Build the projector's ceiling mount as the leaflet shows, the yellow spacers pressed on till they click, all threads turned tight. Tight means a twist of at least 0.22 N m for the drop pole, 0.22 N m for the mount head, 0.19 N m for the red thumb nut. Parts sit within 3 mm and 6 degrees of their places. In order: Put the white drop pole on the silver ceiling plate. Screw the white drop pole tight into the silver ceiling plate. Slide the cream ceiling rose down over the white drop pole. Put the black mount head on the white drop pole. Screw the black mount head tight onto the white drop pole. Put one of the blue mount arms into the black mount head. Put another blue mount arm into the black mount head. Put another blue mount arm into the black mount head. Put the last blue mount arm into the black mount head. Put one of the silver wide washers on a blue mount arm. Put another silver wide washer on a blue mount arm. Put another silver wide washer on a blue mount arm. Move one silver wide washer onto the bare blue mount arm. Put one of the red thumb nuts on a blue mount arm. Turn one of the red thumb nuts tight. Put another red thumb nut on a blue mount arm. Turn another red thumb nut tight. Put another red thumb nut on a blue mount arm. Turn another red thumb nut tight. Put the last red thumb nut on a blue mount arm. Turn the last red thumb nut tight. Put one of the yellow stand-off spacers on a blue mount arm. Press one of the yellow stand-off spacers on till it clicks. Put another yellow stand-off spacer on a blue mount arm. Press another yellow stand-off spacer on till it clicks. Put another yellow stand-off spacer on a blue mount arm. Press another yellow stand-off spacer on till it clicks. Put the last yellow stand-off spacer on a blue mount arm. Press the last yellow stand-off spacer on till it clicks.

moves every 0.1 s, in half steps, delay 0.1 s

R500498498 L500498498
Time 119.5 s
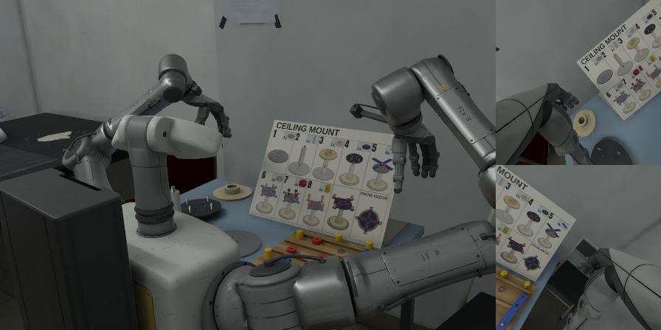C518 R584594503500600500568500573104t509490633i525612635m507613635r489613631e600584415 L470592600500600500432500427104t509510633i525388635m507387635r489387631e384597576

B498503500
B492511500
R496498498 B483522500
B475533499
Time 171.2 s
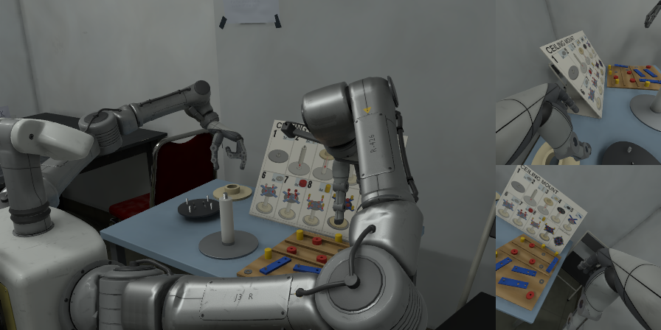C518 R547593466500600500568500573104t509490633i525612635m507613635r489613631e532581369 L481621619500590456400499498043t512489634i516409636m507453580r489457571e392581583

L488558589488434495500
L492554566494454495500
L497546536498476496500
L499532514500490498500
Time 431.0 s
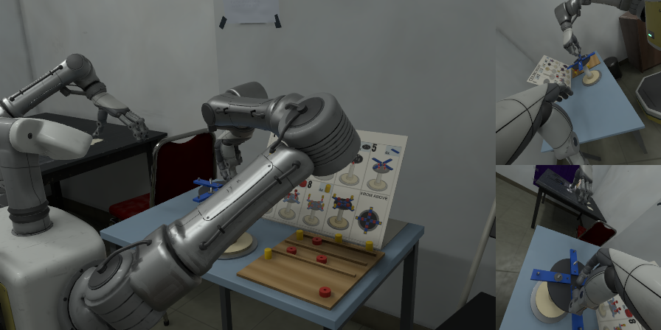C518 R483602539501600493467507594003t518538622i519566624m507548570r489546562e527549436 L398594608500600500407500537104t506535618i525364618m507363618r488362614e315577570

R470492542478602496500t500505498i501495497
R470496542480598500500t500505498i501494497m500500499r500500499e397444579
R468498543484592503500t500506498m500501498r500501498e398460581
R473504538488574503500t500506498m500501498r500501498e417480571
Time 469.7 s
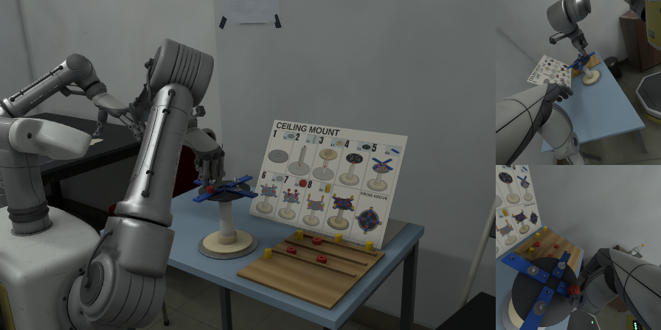C518 R473605537499600500567500426008t516533634i517567635m507549568r489547560e468529473 L398594608500600500407500537104t506535618i525364618m507363618r488362614e315578570

Ri500500499
R500494498t500499500
R498494496500484500500t500499500i500500499
R498494496500456500500t500498500i500501500
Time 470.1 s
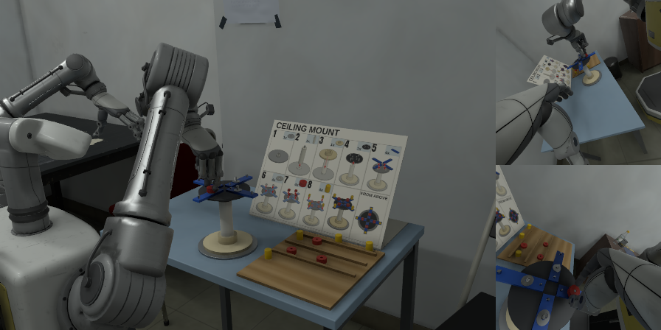C518 R473605537500600500556500417011t516532634i516568635m507549568r489547560e467530475 L398594608500600500407500537104t506535618i525364618m507363618r488362614e315577570

R500494496500426500500t499495500i500505501m500500501
R502496496500404500500m500501504r500498505
R502498496500392500500i500504500m500498507e549476442
R500498496500388500500m500500505r500499506
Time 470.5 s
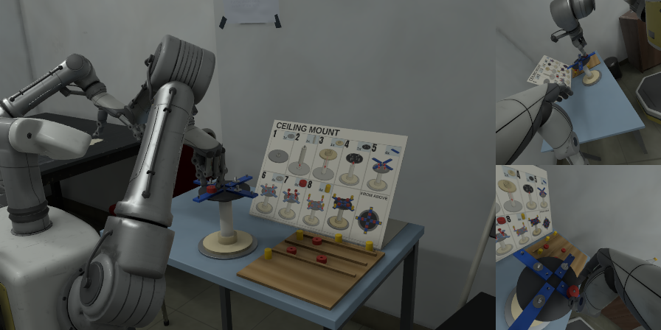C518 R473604537500600500587500451017t515528634i516573636m507549569r489546561e472526468 L398594608500600499407500537104t506535618i525364618m507363618r488362614e315578570

R498498496502386500500m500499507r500499506
R498498496502386502500r500499505e595504428
R500500496502388502500m499499504r500499503
R500500496502388502500r500499502
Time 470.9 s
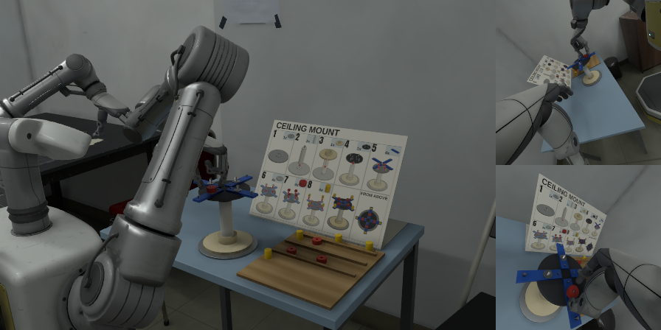C518 R473604537500600499596500529018t515527634i516574635m507547578r489544570e487523453 L398594608500600500407500537104t506535618i525364618m507363618r488362614e315578570

R502500496500386502500m500500501e614548436
R502500496500388502500m500500501
R500498496502388502500
R502500498502386502500e586570461
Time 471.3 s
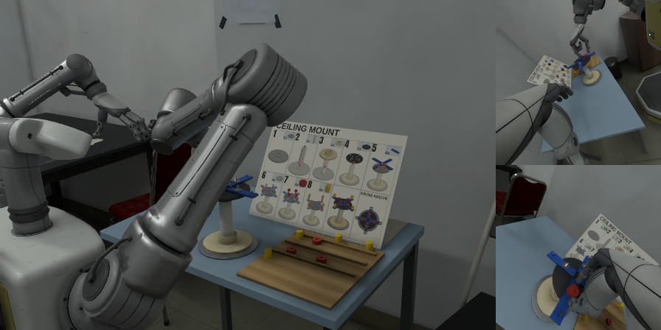C518 R473604537501600499545501589018t515527634i517575635m507547579r489543571e509532440 L398594608500600500407500537104t506535618i525364618m507363618r488362614e315578570

R504500498502388504500
R502498500500390504500e575594511
R502498500500392502500
R502500498500390502500
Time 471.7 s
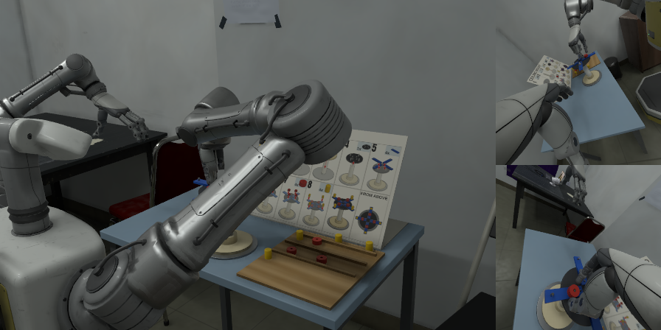C518 R473604537501600500468501595018t515527634i517575635m507547580r489543572e525547436 L398594608500600500407500537104t506535618i525364618m507363618r488362614e315578570

R500500498500388504500
R498498498498386504500
R498500498496386502500e484574609
R498502498496386502500
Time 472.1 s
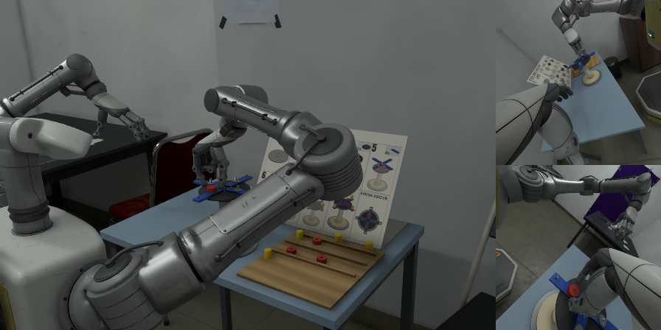C518 R474604537501600501410501543018t515527634i517575635m507547580r489543572e532566450 L398594608500600500407500537104t506535618i525364618m507363618r488362614e315577570

R498504498496392502500t501503500i500498500e453542606
R498506498498408502500t501504500i500496500
R498504496498432500500t501504500i500496500
R498502496498464500500t501503500i500496500
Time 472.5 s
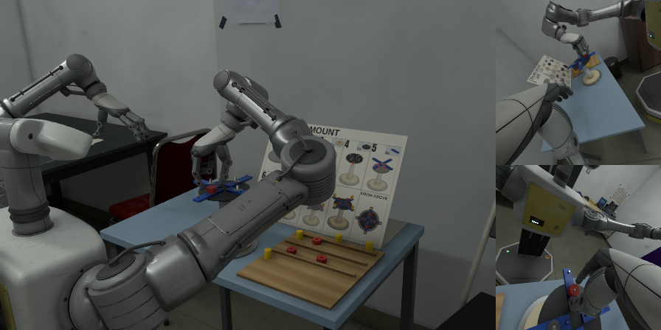C518 R473605537500600501406500465013t515530634i517572635m507547580r489543572e523577472 L398594608500600500407500537104t506535618i525364618m507363618r488362614e315578570

Rt501503500i500496500
Ri500495500
Rt500499500i500499500
Rt500505499i500494498m500500499r500500499
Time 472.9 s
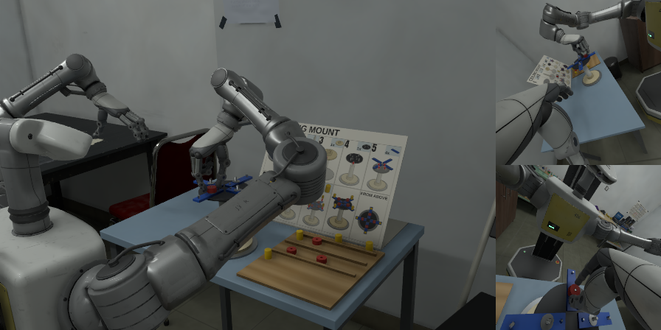C518 R473605537500600500410500456010t516532634i517569636m507547580r489543572e522577473 L398594608500600500407500537104t506535618i525364618m507363618r488362614e315578570

Rt501511497i502488496m500500497r500500497
R500498496500514500500t501515496i502485495m500500496
R500498496500540500500t501514496r500500497e521488468
R502498496500570500500t501515496m500500497r500500497
R502498496500594500500t501515496m500500497r500500497
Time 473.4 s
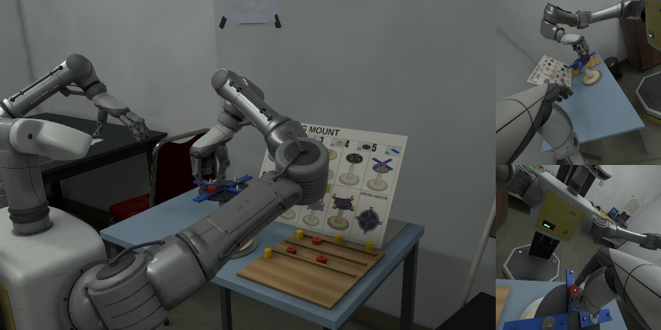C518 R473605537500600500405500467008t516533634i517568635m507547576r489543568e524576470 L398594608500600499407500537104t506535618i525364618m507363618r488362614e315578570

R502500496502608500500t501514496m500500497r500500497e541462403
R502498496502614500500t501514496m500500497r500501497
R500498496502614500500t501514496m500500497r500501497e511430399
R500498496502614502500t501514496m500500497r500501497
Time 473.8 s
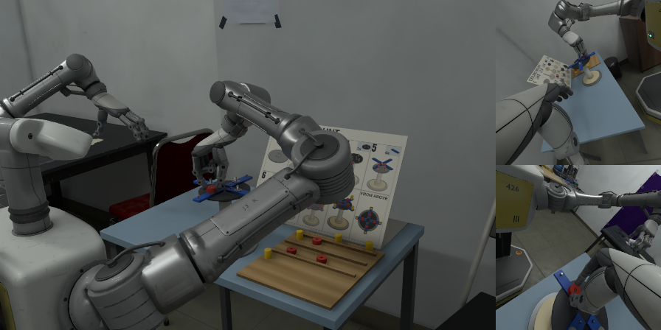C518 R473605537501600499408502538008t516534634i517568635m507547573r489544564e531568452 L398594608500600500407500537104t506535618i525364618m507363618r488362614e315578570

R501498494504614500500t500514496i502485496m500500497
R501498494504612500500t500514496m500501498r500501498e457406446
R499498494504610500500t500513496m500501498r500502499
R498500496502610500500t500513496m500501499
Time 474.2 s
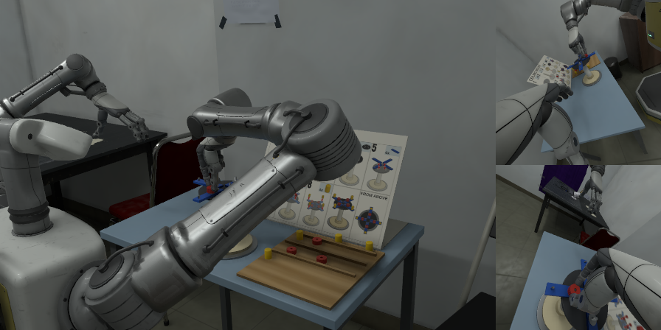C518 R473605537501600499463501593008t516534634i516568635m507548569r489545561e526550437 L398594608500600499407500537104t506535618i525364618m507363618r488362614e315578570

R498500496502612498500t500513496i503484495e429432526
R498498498502614498500t500513496
R498498498502616498500t500513496e403436558
R500498498500616498500t500513496
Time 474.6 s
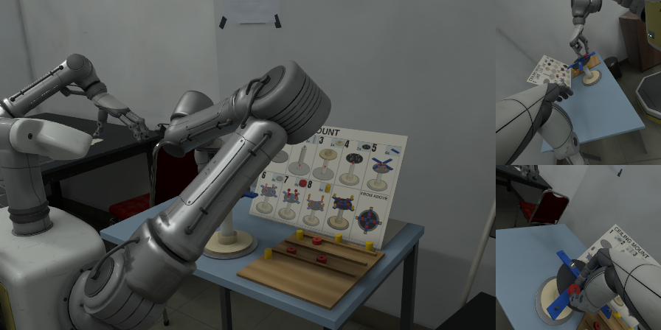C518 R473605537499600499540501592008t516534634i517568636m507548568r489546560e513535440 L398594608500600500407500537104t506535618i525364618m507363618r488362614e315578570

R498498498500614496500t500513496
R498498498500614496500t500513496e385466578
R500498498498614498500t500513496
R498498498498614498500t500514496
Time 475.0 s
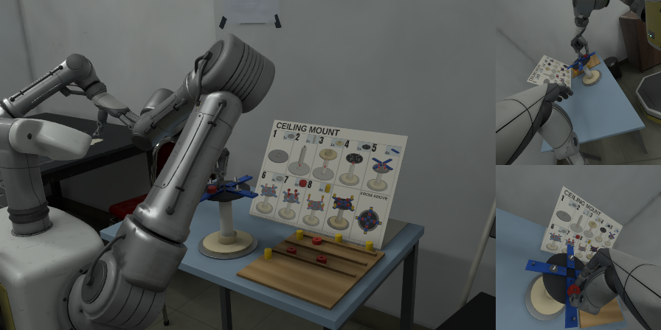C518 R473605537499600500594501533008t516534634i517568635m507548568r489546560e492526453 L398594608500600500407500537104t506535618i525364618m507363618r488362614e315578570

R498498498498614498500t500514496
R498498498498614498500t500514496e421520573
R498498498498608498500t500514496e416520565
R498498498498594498500t500514496e429520554
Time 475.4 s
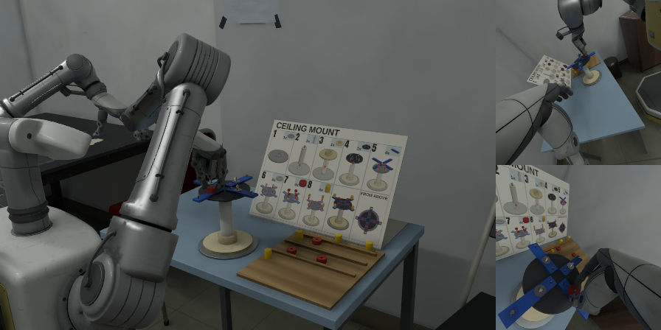C518 R473605537499600500589501455008t516534634i517567635m507548568r489546560e475526467 L398594608500600500407500537104t506535618i525364618m507363618r488362614e315578570

R498498498500570498500t500509497i501491497
R500496498500536500500t500501500i500498500
Rt500499500i500500499
R500494496t500499500i500500499
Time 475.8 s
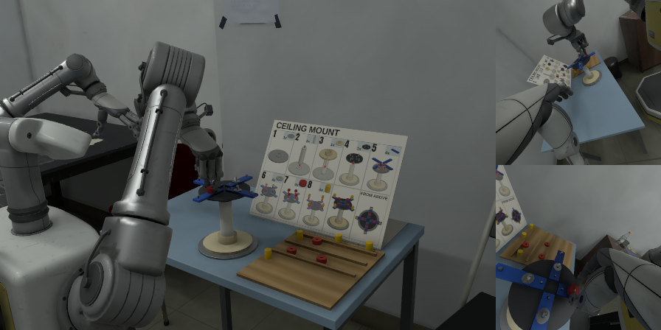C518 R473605537500600501557500418009t516534634i517569636m507548568r489546560e466529474 L398594608500600500407500537104t506535618i525364618m507363618r488362614e315577570

R500494498500490500500t500499500
R500494498500464500500t500499500i500501501
R500496496500434500500t499496500i500505501m500500501
R499496494500408500500t499496500m500500502r500498505e524472454
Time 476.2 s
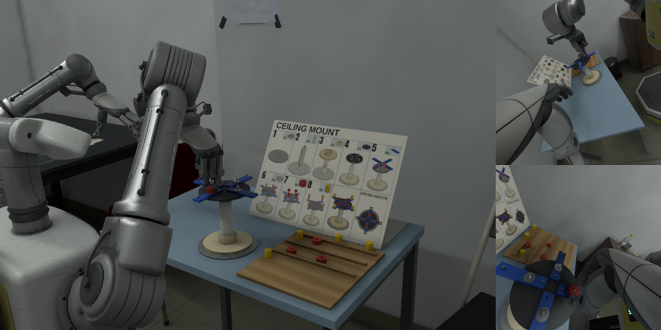C518 R473604537500600500565500424011t516532634i517569635m507548568r489546560e467528473 L398594608500600500407500537104t506535618i525364618m507363618r488362614e315577570

R499496494500394500500i499503500m500498508r500499506
R500498496502388500500t500498500m500498508r500499506
R500500498502388500500m500498505r500499505
R500500496502388500500m500499503r500499504e589500429
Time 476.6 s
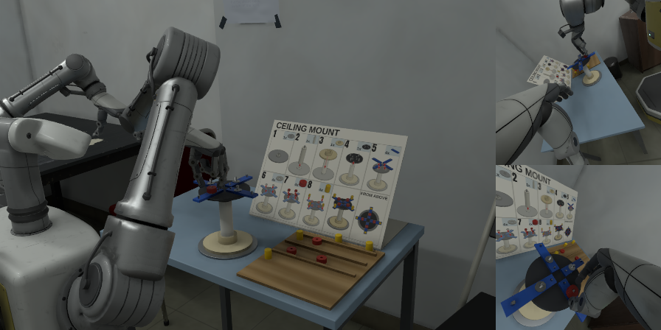C518 R473604537500600499599500485016t515528634i516574636m507546575r489545566e475523461 L398594608500600500407500537104t506535618i525364618m507363618r488362614e315577570

R500498496502386500500m500500502r500499503
R500498496502386502500m500500502
R500500496500388502500m500501502e616542436
R502500496500388502500
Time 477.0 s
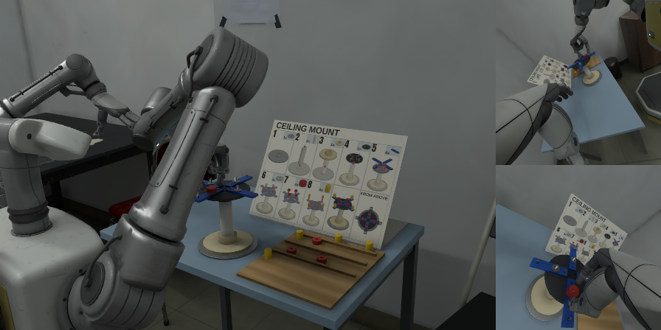C518 R473604537501600499579500561016t515527634i516574636m507546578r490543571e495525446 L398594608500600500407500537104t506535618i525364618m507363618r488362614e315578570

R500500496502386502500e601562447
R502500496502388504500m499501501
R502500498500388504500
R502498500500390502500e580592505
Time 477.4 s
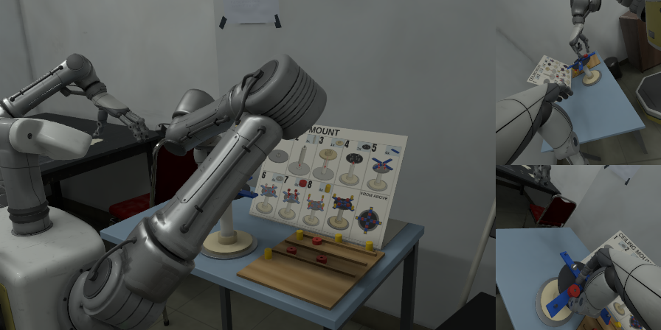C518 R473604536501600499512501599017t515527634i516574636m507546579r490543571e515536435 L398594608500600500407500537104t506535618i525364618m507363618r488362614e315578570

R502498500502392502500
R504500498500390504500
R502500498498388504500
R500500498498386504500
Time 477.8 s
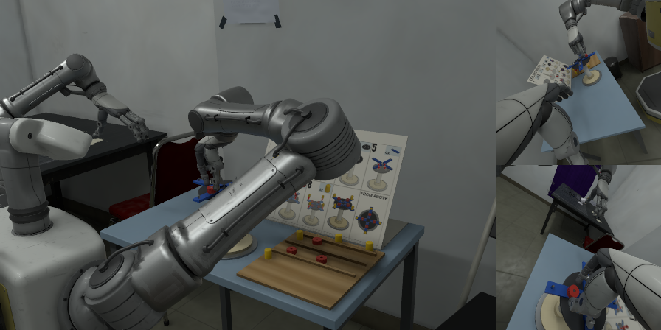C518 R473604537502600500438501579017t515527634i516574636m506547580r490543571e529554439 L398594608500600500407500537104t506535618i525364618m507363618r488362614e315578570

R498500498498386502500e495580604
R498502498498386502500
R496504498498390502500t500502500i500496499e458548609
R498506498496406502500t501504500i500494499
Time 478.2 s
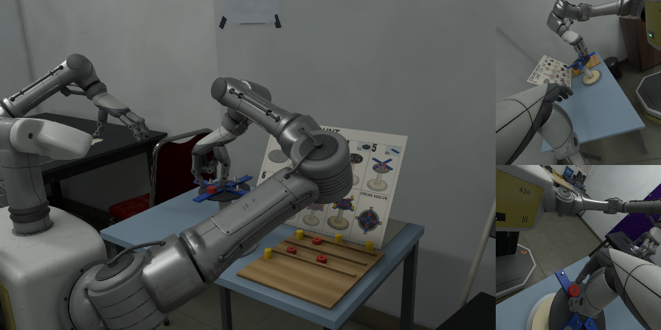C518 R473604537501600501400501510017t515527634i516574636m506547580r490543571e530571458 L398594608500600500407500537104t506535618i525364618m507363618r488362614e315577570

R498504498496426500500i500494500
R498502496498460500500t501504500
R500500496498486500500i500501500
Rt500501500i500497499
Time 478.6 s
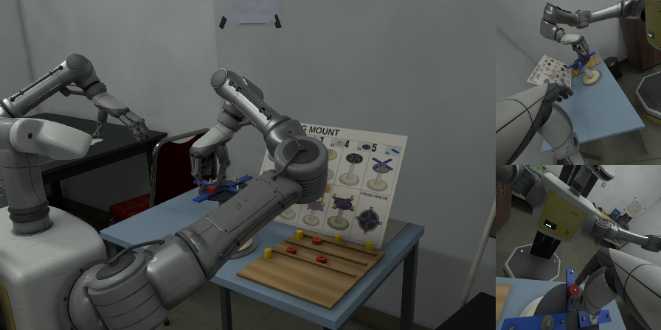C518 R473605537500600501409500459011t515531634i516569636m506547580r490543571e523576472 L398594608500600500407500537104t506535618i525364618m507363618r488362614e315578570

R500500496t500505499i501491498m500500499r500500499
Rt501510497i502486496m501500496r500500497
Rt501512496i502485495
R500500496500510500500t501514496i502484495m500500497r500500497
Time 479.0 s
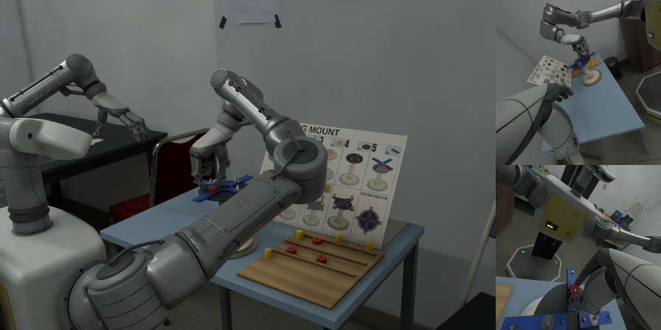C518 R473605537500600500409500458010t516532634i517568635m507547578r490543570e522576473 L398594608500600500407500537104t506535618i525364618m507363618r488362614e315578570

R500500496500538500500t501514496m500500497r500500497e519490470
R502498496500570500500t501514496i502486496m500500497r500500497
R503498494502598500500t501514496m500500497r500500497e544468415
R503498494502616500500t501514496m500500497r500501497
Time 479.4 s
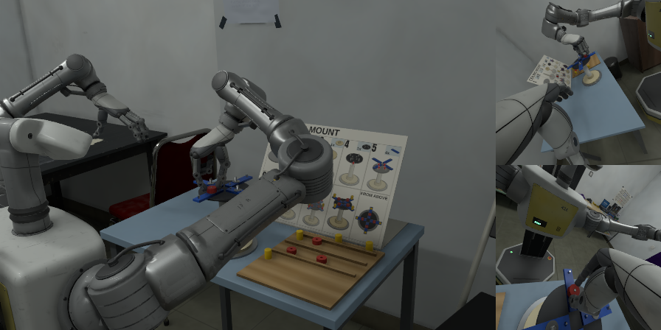C518 R473605537501600499402500482009t516532634i517567635m507547574r490543566e526574467 L398594608500600499407500537104t506535618i525364618m507363618r488362614e315578570

R503498494502624500500t501514496m500500497r500501497e528438388
R500500496502624502500t501514496m500500497
R501498494504616502500t501513496i503485495m500500497r500501498e482408412
R499498494504610500500t501513496m500501498
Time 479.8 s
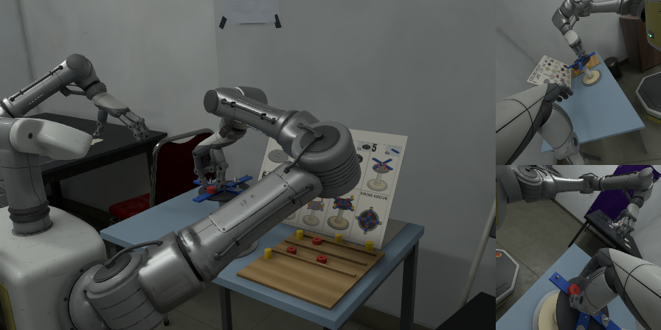C518 R473606537501600498421502562009t516533634i516568635m507547570r490544562e531562445 L398594608500600500407500537104t506535618i525364618m507363618r488362614e315578570

R499498494504608500500t500513496r499501499
R497498494504608500500t501513496m500501499r499501499
R497498494502612500500t501514496
R496498496502618500500t501513496r500501500e421430533
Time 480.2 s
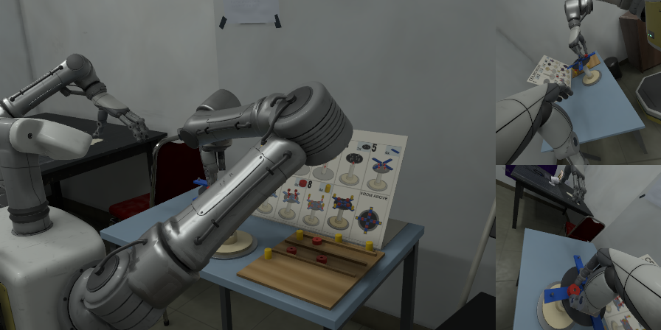C518 R474606537500600499487501599009t516533633i517568635m507548568r489546560e522543435 L398594608500600499407500537104t506535618i525364618m507363618r488362614e315578570

R496498498502622498500t501513496
R496498498502624498500t501513496e388434566
R496498498500624498500t501513496
R498498498500624498500t501513496
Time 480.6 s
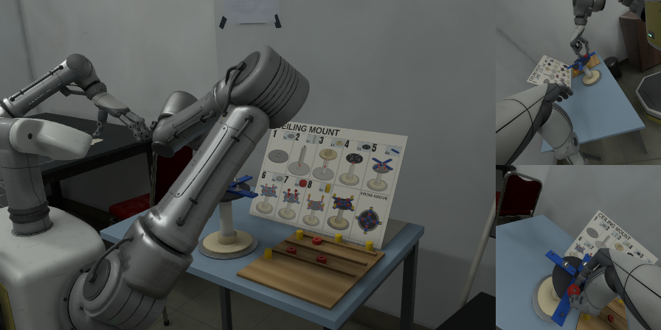C518 R474606537499600500566501575010t516533633i517568635m507549568r489547560e504529444 L398594608500600500407500537104t506535618i525364618m507363618r488362614e315578570

R498498498500624496500t501513496e378478586
R498498498498626496500t501514496
R498498498498626498500t501514497i501487496
R498498498498624498500t501514497e419524581
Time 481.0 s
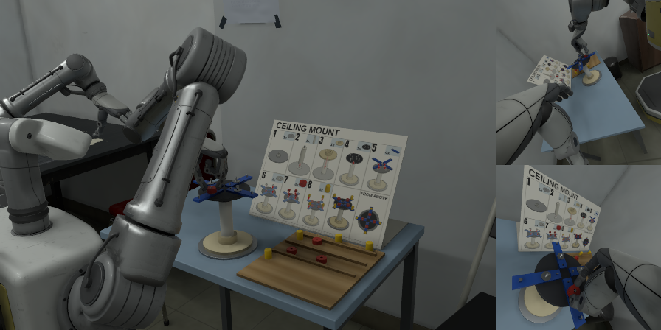C518 R473605537499600500599501486008t516533633i518567635m507549567r489547560e477525463 L398594608500600500407500537104t506535618i525364618m507363618r488362614e315578570

R498498496498614498500t501513497i501487496
R498500498498596498500t501512496i501488496e443528557
R498502498500564500500t500505499i500495499e450520540
R498504498500532500500t499495501i500504501
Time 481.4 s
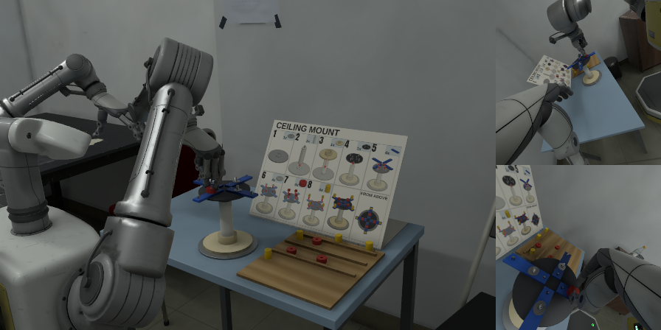C518 R473605537500600500564500423001t517538632i518562634m507549567r489547560e465528474 L398594608500600500407500537104t506535618i525364618m507363618r488362614e315578570

R498504498t499494501i500505501
R498502498t499493501i500505501
R498500498500482500500t499494501i499506501
R500498496500454500500t499496500i499506501
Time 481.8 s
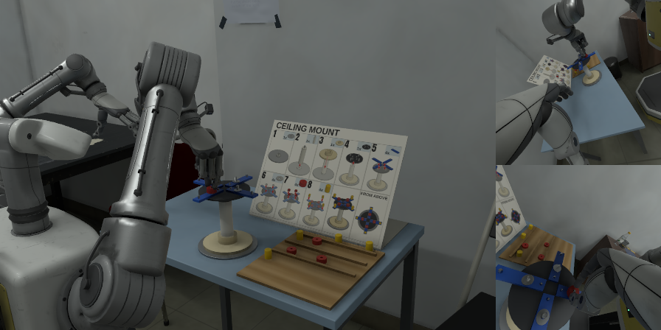C518 R473604537500600500557500418006t516534633i518563634m507549567r489547560e464529474 L398594608500600500407500537104t506535618i525364618m507363618r488362614e315578570

R500498496500424500500t499496500i499509501
R500500496500404500500i500508501e530470450
R500500496500392502500t500498501i500504501m500499505r500498504
R498498496500390502500m500498508r500499506
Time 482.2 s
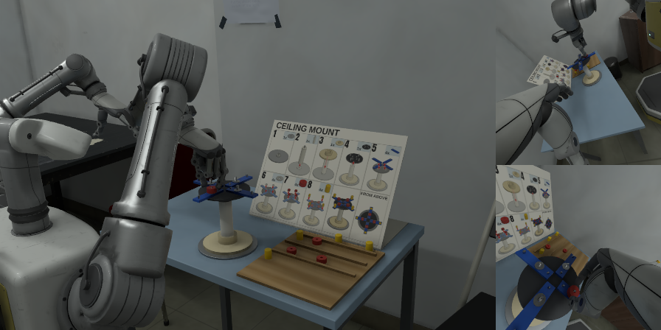C518 R473605537500600500589500454015t515529633i517572635m507549567r489547560e468524467 L398594608500600500407500537104t506535618i525364618m507363618r488362614e315578570

R500498496502390500500t500499501i499500500m500498508r500499506e578488431
R500500498502388500500m499500506r500499506
R498500496502388502500
R500500496502388502500m500500502r500499503e612530432
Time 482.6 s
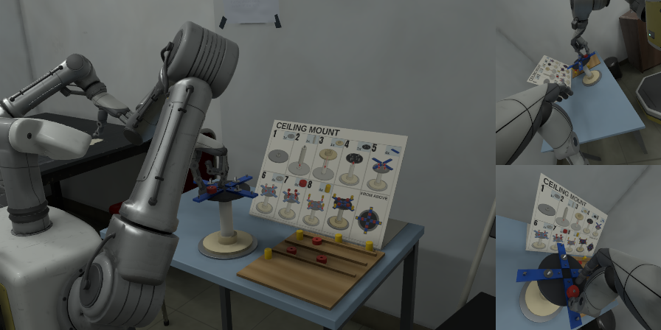C518 R473605537501600499595500531017t515527634i517574635m507546577r489545568e484521453 L398594608500600500407500537104t506535618i525364618m507363618r488362614e315578570

R500498496502390502500m500500502
R500500496502388502500m500500502
R500500498502388502500e603564451
R502500498500390502500
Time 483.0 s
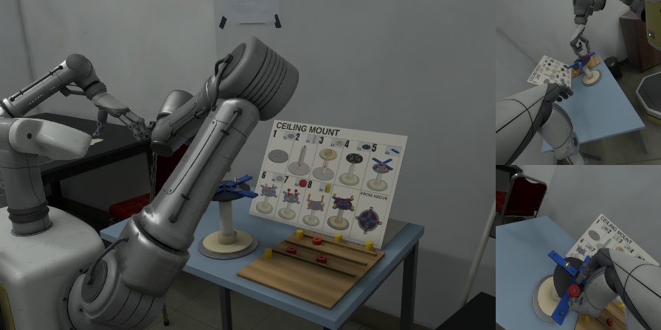C518 R473605537501600499545500590017t515527634i516574635m507547579r489544571e506529439 L398594608500600500407500537104t506535618i525364618m507363618r488362614e315578570

R502498498500390504500
R502498500502392504500e585600510
R504500500502394504500
R504500498500392502500
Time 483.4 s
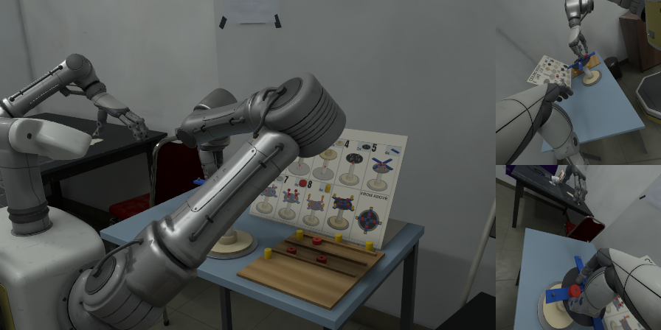C518 R473605537501600500460501592017t515527634i516574635m507547580r489544571e526550437 L398594608500600500407500537104t506535618i525364618m507363618r488362614e315578570

R500500498498388502500
R498502498498388504500
R498506498498396504500e496574594
R498506498498410502500
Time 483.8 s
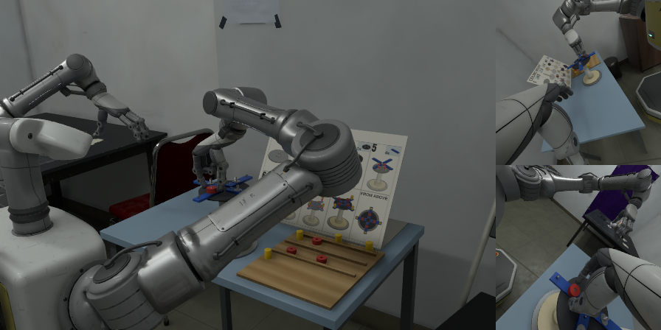C518 R473605537501600501411501546017t515527634i516574635m507547580r489544571e531565449 L398594608500600500407500537104t506535618i525364618m507363618r488362614e315578570

R498504496498436502500
R498502496498470502500
hold
R500498496
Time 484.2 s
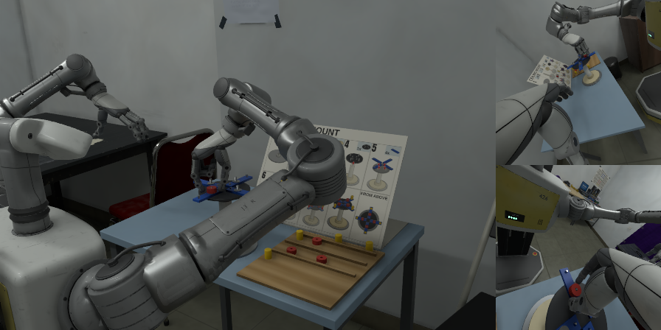C518 R473607537500600501400500501017t515527634i516574635m507547580r489544571e529572461 L398594608500600500407500537104t506535618i525364618m507363618r488362614e315578570

hold
hold
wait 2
Rt501503500i500499500
R500498498t501506500i500496500
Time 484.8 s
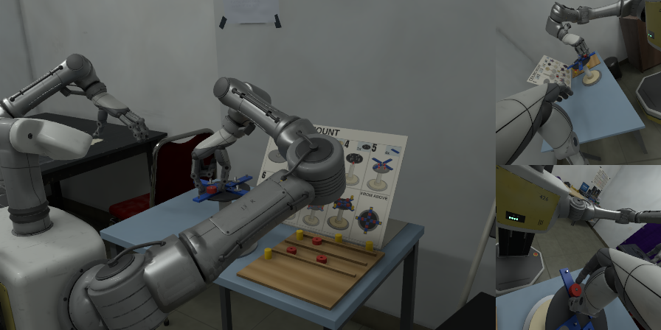C518 R473607537500600500400500501017t515527634i516574635m507547580r489544571e529572461 L398594608500600500407500537104t506535618i525364618m507363618r488362614e315578570

hold
Rt501505500i500495500
Rt500500499i500495500
Rt500502499i500499499
Rt502519494i502484494m500500499r500500499
